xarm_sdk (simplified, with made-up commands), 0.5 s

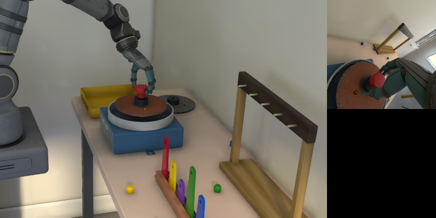R 478 35 162, 0 1 -100, 40 -92 0, 50, tips 13 8 105, 17 71 106, 3 70 105. Base. Camera -46 -1359 742, 36 84 -40, 93 -37 5
arm.set_servo_cartesian([477.9, 35.3, 162.3, -179.7, -0.2, 23.8])
arm.set_gripper_position(525)
arm.move_thumb(12.5, 8.1, 104.9)
arm.move_index(17.5, 70.6, 105.7)
arm.move_middle(3.1, 70.4, 105.2)
base.move(0.0, 0.0, 0.0)

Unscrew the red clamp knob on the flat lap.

arm.set_servo_cartesian([476.9, 35.4, 161.7, -180.0, 0.3, -45.4])
arm.set_gripper_position(527)
arm.move_thumb(12.6, 8.1, 104.9)
arm.move_index(17.4, 70.6, 105.8)
arm.move_middle(3.1, 70.5, 105.1)
